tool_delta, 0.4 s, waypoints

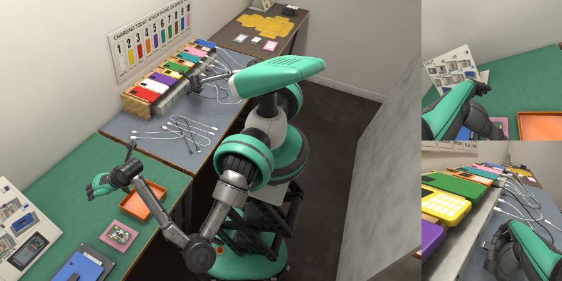R -68 984 1361, -38 90 20, 46 0 89, 4, tips 18 33 106, 18 60 108, 6 45 63, -10 43 56, -22 42 51. L -297 812 525, 1 98 18, 100 0 -3, 96, tips 15 12 123, 21 -106 124, 4 -106 125, -13 -107 122, -28 -104 102. Base. Camera 1014, 5 72 70, 100 -6 0

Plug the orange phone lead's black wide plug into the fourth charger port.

R505500500500500500496t501516490i504484490m500500500r500499500l500500500 L500500499 B500500500
